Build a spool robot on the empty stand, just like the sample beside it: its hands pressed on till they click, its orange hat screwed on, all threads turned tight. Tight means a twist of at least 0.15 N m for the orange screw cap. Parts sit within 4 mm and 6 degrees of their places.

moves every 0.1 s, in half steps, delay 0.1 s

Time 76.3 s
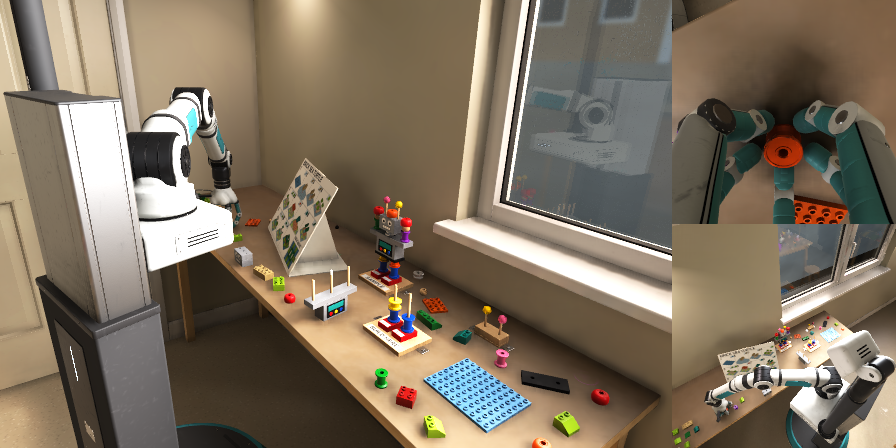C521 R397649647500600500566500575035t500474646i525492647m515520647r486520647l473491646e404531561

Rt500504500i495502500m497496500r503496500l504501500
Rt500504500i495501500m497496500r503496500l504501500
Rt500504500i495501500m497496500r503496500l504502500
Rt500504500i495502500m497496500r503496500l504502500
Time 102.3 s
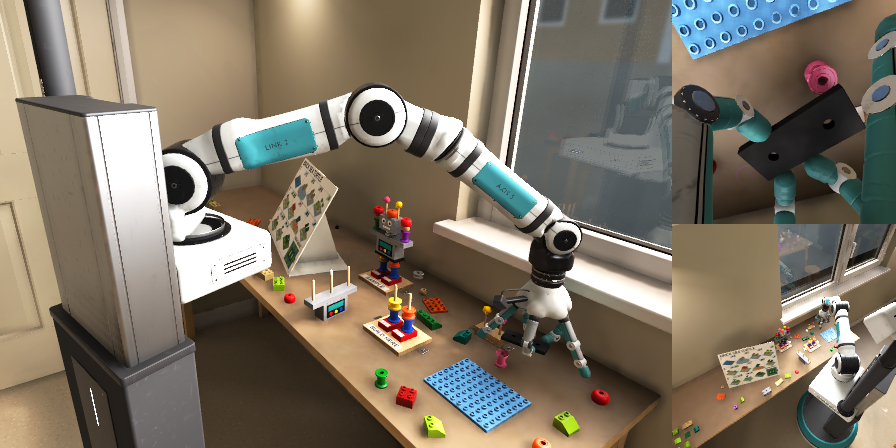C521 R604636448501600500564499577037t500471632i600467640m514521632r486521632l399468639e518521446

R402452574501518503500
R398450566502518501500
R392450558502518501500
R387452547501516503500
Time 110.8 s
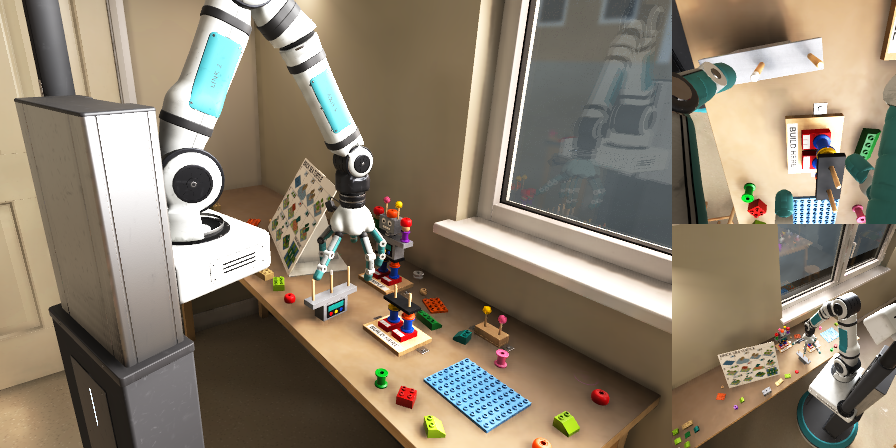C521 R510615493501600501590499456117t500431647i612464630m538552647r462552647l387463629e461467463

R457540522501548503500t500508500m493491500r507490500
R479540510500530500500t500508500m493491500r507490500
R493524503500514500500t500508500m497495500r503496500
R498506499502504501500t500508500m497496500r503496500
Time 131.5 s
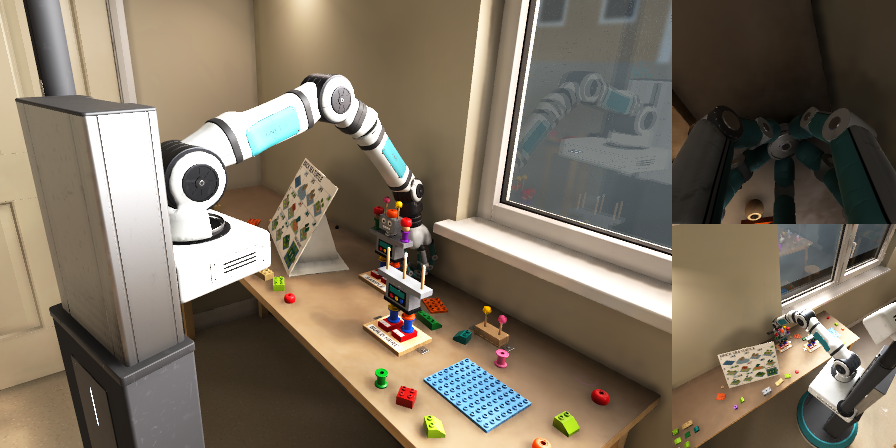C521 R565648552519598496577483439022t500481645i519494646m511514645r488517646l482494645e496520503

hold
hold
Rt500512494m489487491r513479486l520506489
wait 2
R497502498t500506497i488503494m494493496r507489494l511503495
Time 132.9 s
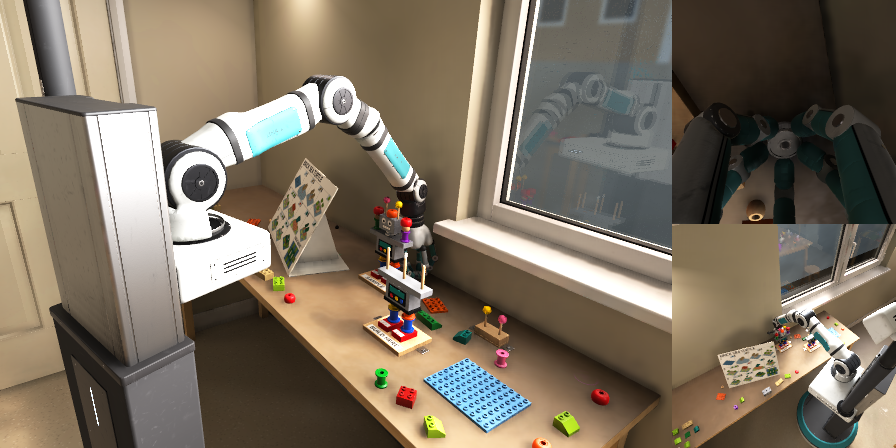C521 R564648552514599497579488440027t500479645i522493646m512516644r486519646l479494646e497520502

R496502495503496514500t500501500m501501501
R497500498504496512500
R497500498504496512500m499500500l500501500
R497500498
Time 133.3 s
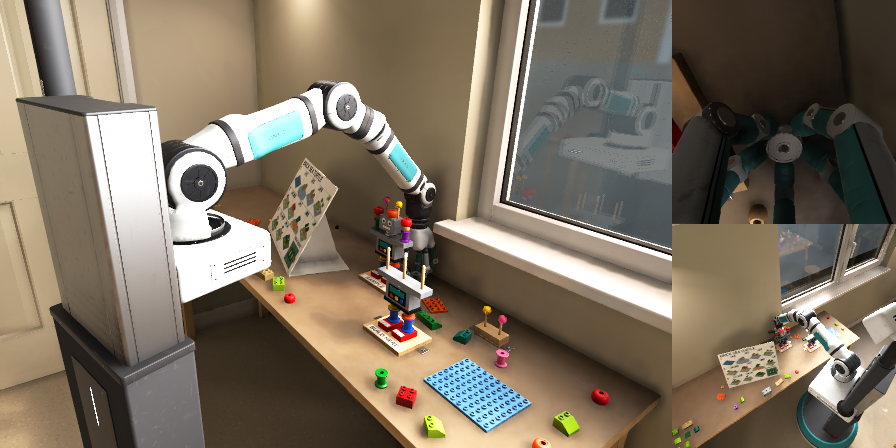C521 R563649552502600500582498443030t500478645i522493646m514518646r486520646l478493645e499523501

R498498499m499499499
Rm499498499
Rl501500500
Rm498498499
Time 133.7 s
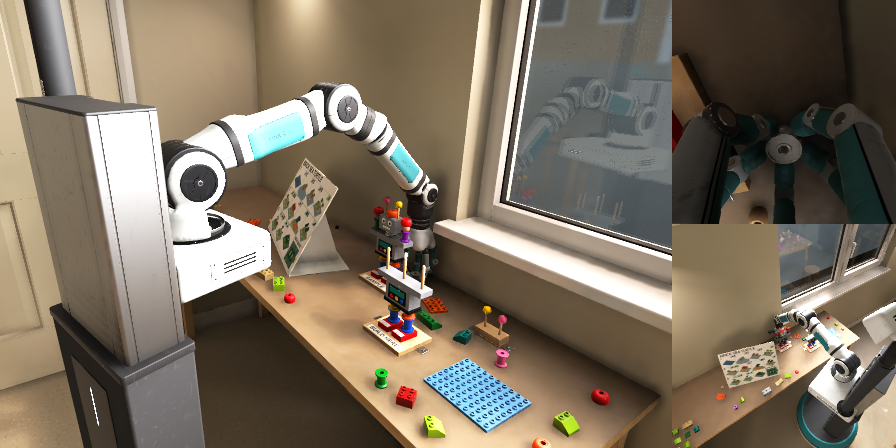C521 R562649552500600500582500443030t500478645i522493646m514518645r486520646l478493645e500524500

Rt500497502i500500501m501502501r500499500l499499501
R499500497t500496502i497501501r502497501l498499501
hold
Ri495502500m501502501r502496500
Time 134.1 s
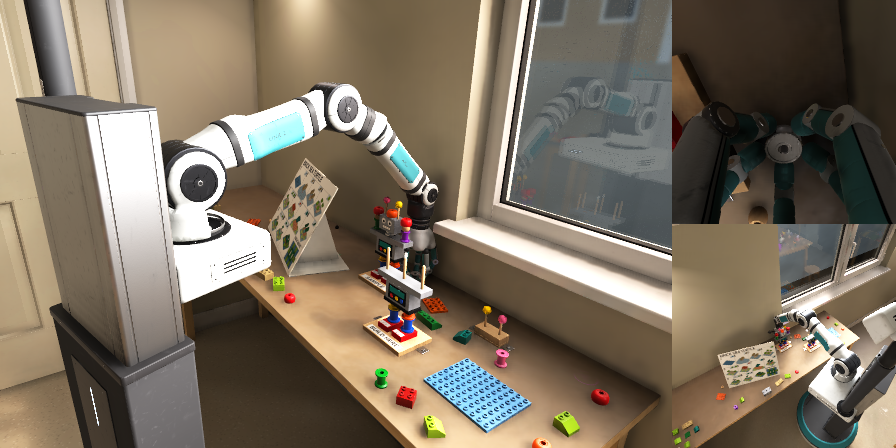C521 R562649552500600500582500443032t500476646i522493647m514519646r486520646l477492646e500524500

Ri495502500r503495500
Rt500501500i499501499m500501500r501498499l501500500
Rt500507497i491503495m495493496r506492495l509503496
Rt500512494i483506489m490486491r511485489l517506491
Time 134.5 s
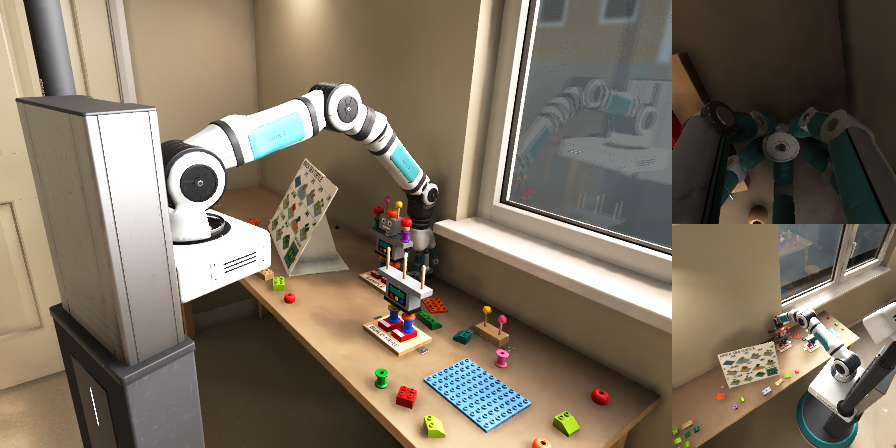C521 R562649552500600500582500443031t500475646i520493647m515520646r487517647l476492646e500524500

Rt500515492i478507486m487482488r514482486l521507488
Rm490487491r513482487
Rt500512494m491488492
Rr512483488l518505490
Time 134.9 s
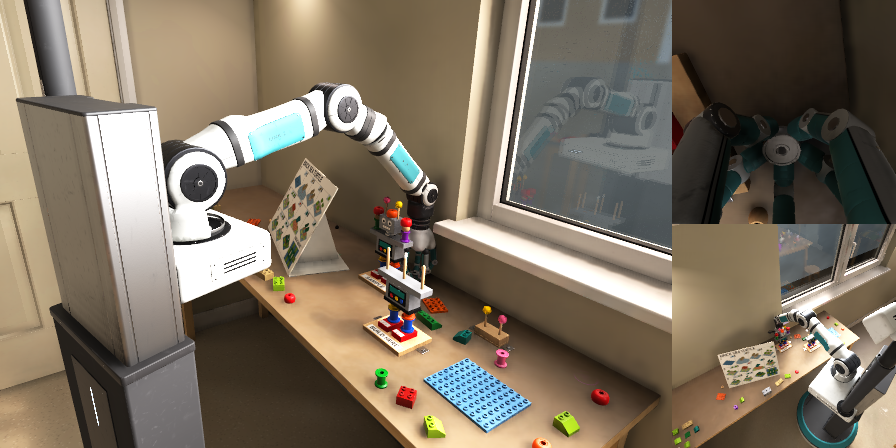C521 R562650552500600500582500443023t500479645i518494645m511515643r489515645l480494645e500524500

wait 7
R498480503
R493460510
R490448515
R487446516
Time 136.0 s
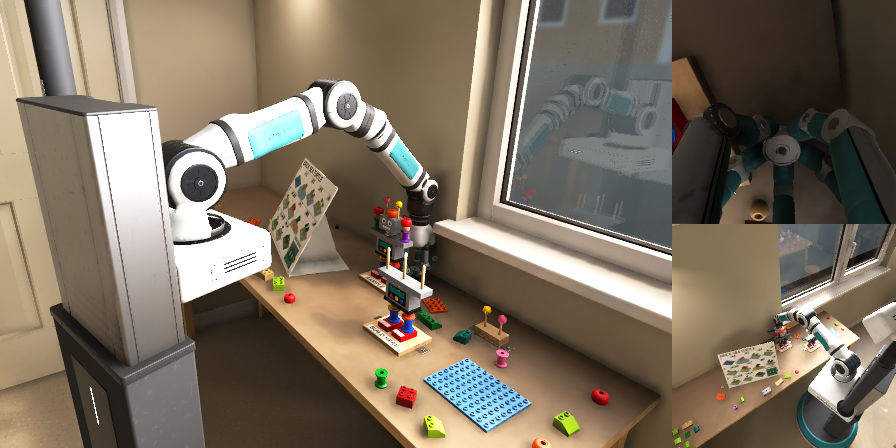C521 R562647552500600500582500443023t500479645i518494645m511515643r489515645l480494645e499521500

R491440513
R494438506
R497436501
R499436497i480506488l519504489
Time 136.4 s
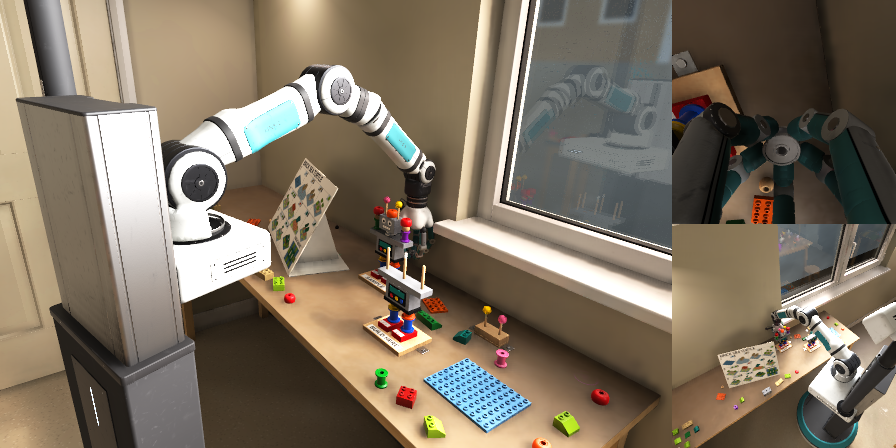C521 R560635556500600500582500443023t500479645i518494645m511515643r489515645l480494645e495514500

R499436497
R498438499
R497438501
R496438499
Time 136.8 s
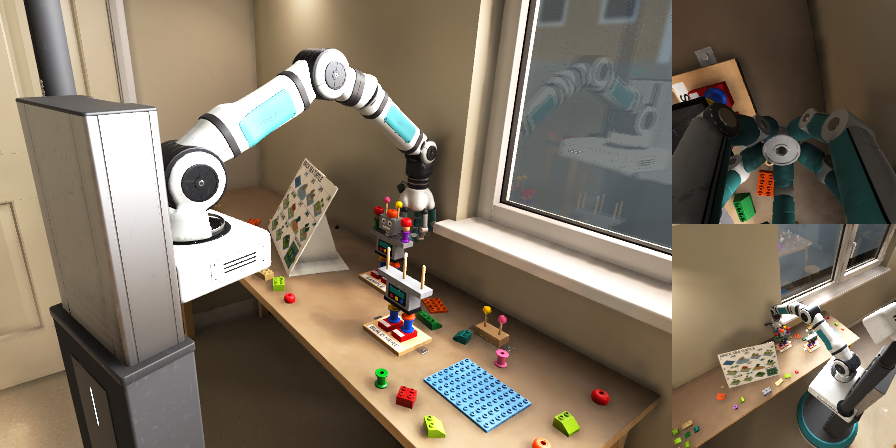C521 R560619556500600500582500443023t500479645i518494645m511515643r489515645l480493645e492506497

R493438500
R491438499
R492438494
R491438492
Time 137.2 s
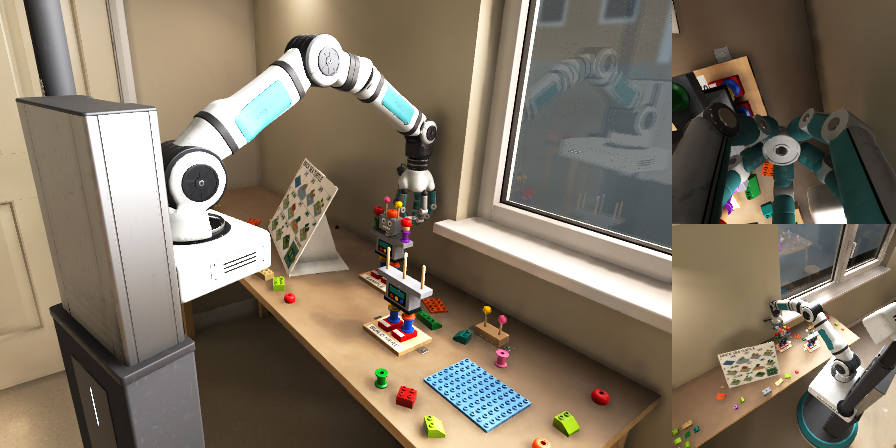C521 R559606556500600500582500443023t500479645i518494645m511515643r489515645l480493645e489499495

R492438490500498500500
R494438484500496500500
R501446460499492502500
R505460431499488502500
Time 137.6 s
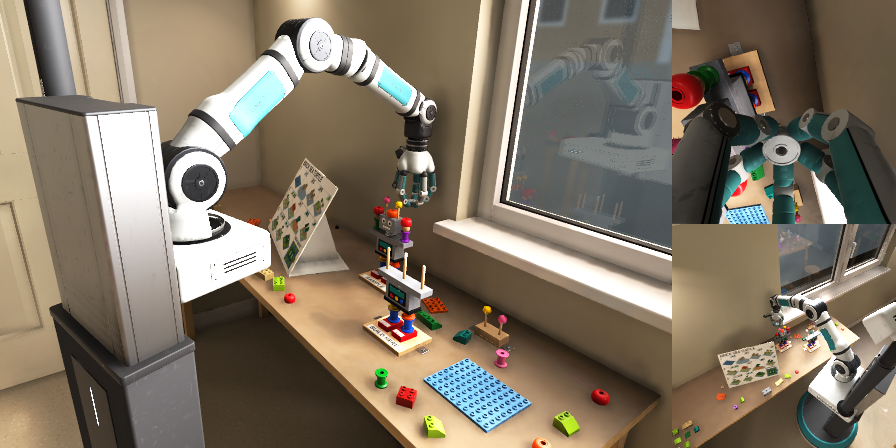C521 R557593554501600501583500445023t500479645i518494645m511515643r489515645l480493645e485492491

R508478402500484500500
R507492382500478500500
R500500375500474500500
R491504376500472500500
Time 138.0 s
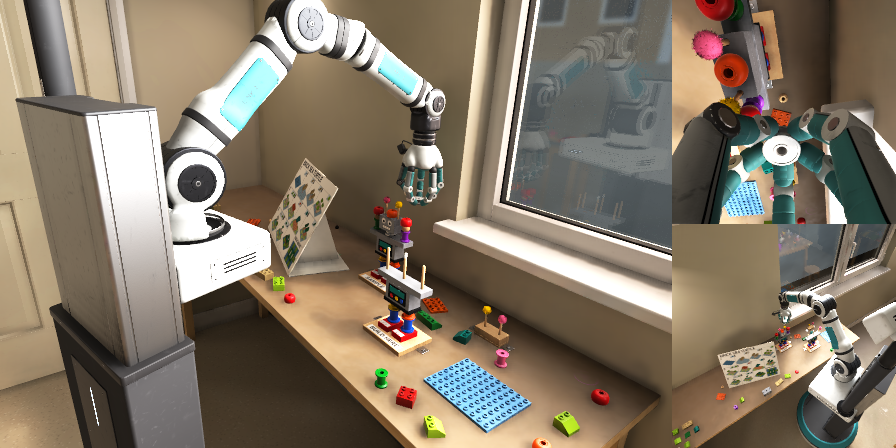C521 R558587538500600500588500453023t500479645i518494645m511515643r489515645l480493645e482483480

R482504380498472499500
R473504381497472501500
R465504383499474502500m491487491r512484489l519504490
R461504385500474500500
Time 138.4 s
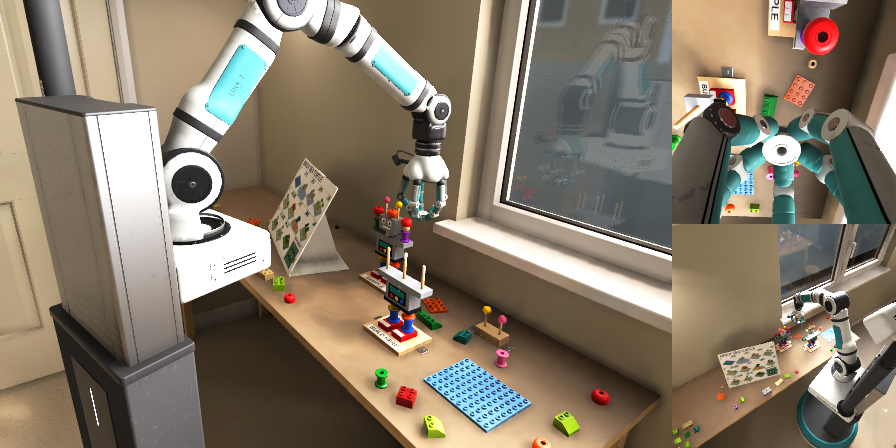C521 R555589508500600500597500476023t500479645i518494645m511515643r489515645l480493645e476475468

R457504387498476499500
R456504396497480501500
R462502420499486502500
R473500446499492502500
